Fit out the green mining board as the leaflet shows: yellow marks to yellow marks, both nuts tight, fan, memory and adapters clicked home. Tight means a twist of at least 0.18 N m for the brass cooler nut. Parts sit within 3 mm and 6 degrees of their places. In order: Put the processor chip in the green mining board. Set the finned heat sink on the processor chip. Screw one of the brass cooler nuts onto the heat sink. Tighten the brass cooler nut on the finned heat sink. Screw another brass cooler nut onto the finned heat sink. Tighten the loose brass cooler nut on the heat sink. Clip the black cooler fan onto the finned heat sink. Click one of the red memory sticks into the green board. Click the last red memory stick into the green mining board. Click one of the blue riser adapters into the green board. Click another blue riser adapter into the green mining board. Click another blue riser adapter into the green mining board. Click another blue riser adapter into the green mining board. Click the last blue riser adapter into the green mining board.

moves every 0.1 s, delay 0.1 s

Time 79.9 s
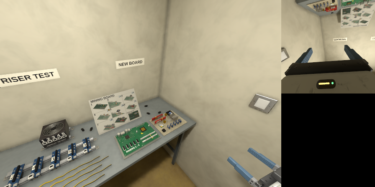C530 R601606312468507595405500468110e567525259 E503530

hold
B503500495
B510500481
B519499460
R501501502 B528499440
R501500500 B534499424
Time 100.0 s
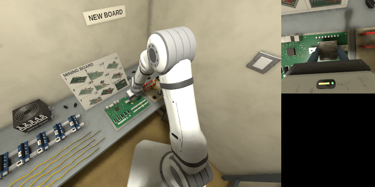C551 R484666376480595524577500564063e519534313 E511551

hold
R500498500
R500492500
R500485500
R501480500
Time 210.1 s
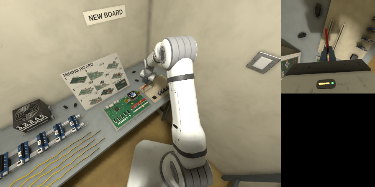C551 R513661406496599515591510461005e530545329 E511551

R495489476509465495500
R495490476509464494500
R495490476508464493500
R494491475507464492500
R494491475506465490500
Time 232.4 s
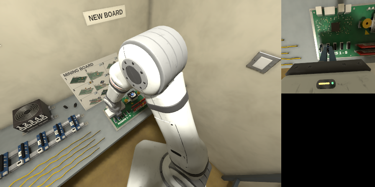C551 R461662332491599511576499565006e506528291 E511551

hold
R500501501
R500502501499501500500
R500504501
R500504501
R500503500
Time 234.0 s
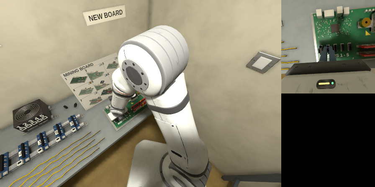C551 R461665333480595524577500564006e506527291 E511551

hold
R500507501
R500504501
R500503501
hold
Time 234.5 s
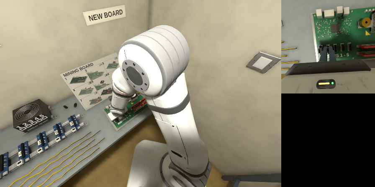C551 R461665332480595524577500564006e506527291 E511551

hold
hold
R501501500
R501499500
R501499500500500500500
hold
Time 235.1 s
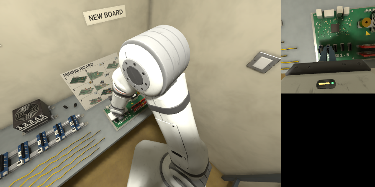C551 R462665332481595523577500564006e507527290 E511551

hold
hold
R501499500500500499511
hold
hold
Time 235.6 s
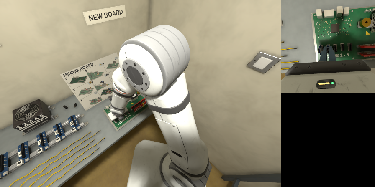C551 R462665332481595523577500564006e507527290 E511551

hold
hold
hold
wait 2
R501490501
R504479503
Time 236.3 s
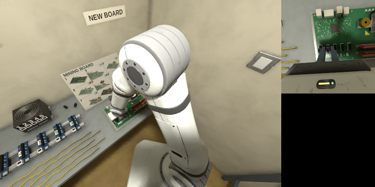C551 R462665332481595523577500564017e507527290 E511551

R513471510
R524471518
R536477528
R546485534
R551492537
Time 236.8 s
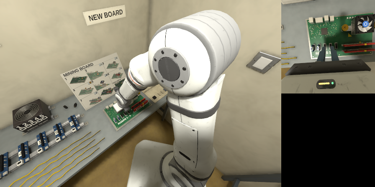C551 R475652343481595523577500564017e521521286 E511551

R551497538501499500500
R551500538
R552502538
R552503538
R552505538
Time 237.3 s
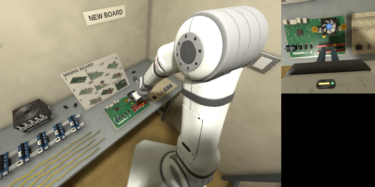C551 R501651362480595523576501565017e532522294 E511551

R551506538
R551506537
R551507537
R551508537
R551508537
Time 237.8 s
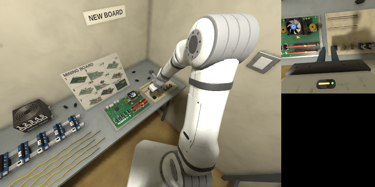C551 R524654379480595523576501565017e540526305 E511551

R551508537
R550509536
R546511534501501500500
R535512526
R524511517
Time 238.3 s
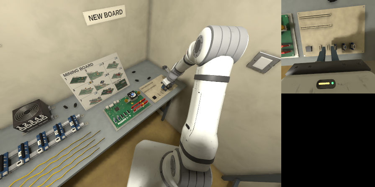C551 R549659397479595524577501564017e552535318 E511551

R511507508
R504503503
hold
hold
R500504500
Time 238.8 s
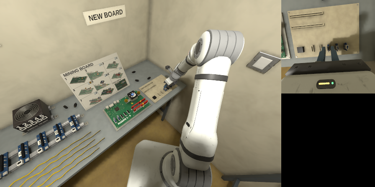C551 R553661400480595524577500564017e555539323 E511551

R500508501
R500512501
R500513500
R500512499
R500509500
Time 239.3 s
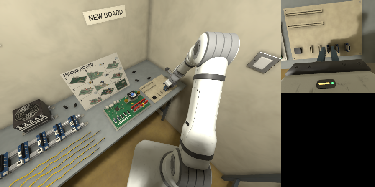C551 R553667400480595524577500564017e556541326 E511551

R500505500
hold
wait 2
R500500500500499500483
hold
hold
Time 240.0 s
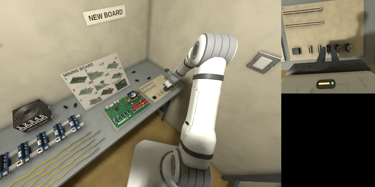C551 R553668401480595524576500565017e556542326 E511551

hold
hold
hold
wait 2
R500492499
R498483498
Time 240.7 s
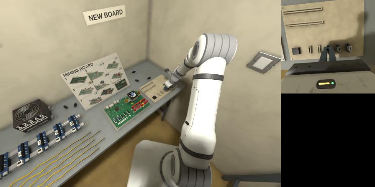C551 R553668400480595524576500565006e556542326 E511551

R490476492501501499500
R479475485502501497500
R466478476503501496500
R457482469503500496500
R452488465503500496500
